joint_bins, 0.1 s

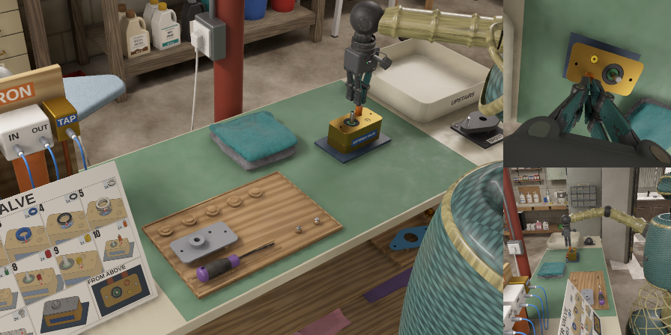R joints 111 60 72 97 100 89 -143, 760 -410 131, 0 -1 -100, 4 100 -1, 5. Torso joints 521. Base. Camera -243 816 1043, 61 -52 -60, -63 -77 3

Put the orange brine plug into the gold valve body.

125 128 130 128 126 127 128 1 128 128 128 128
